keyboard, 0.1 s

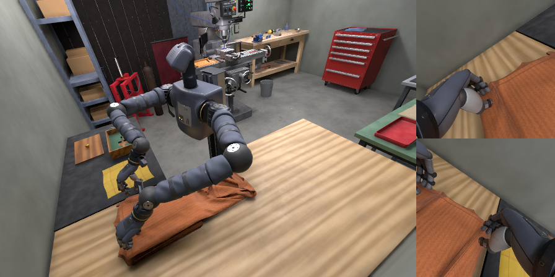R -418 666 550, 3 99 -12, -87 -3 -49, 14, tips 15 32 124, 21 62 125, 4 62 125, -13 62 122, -28 64 109. L -350 681 351, -8 99 9, 87 3 49, 15, tips 15 -32 125, 21 -62 126, 4 -62 126, -12 -62 122, -27 -64 109. Base. Camera 1576, -6 59 81, 100 10 0

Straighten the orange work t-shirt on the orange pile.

R> f4 s1 L> d6 r5 s5
